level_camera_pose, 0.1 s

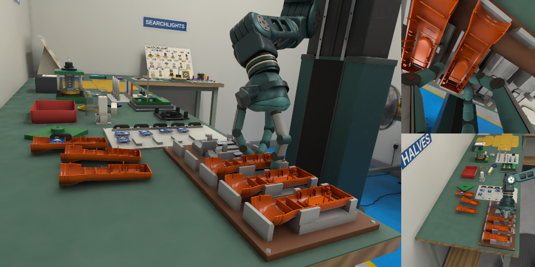R 128 185 543, 1 100 0, -42 0 91, 44, tips 0 -59 153, 9 5 152, -18 11 149. Base. Camera 225, 2 27 96, 100 -8 0
R532546386501600500458500591044t500500500i500500500m500500500 B500500500

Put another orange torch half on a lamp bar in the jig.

R532542386501600500458500591043i497498500m498502500
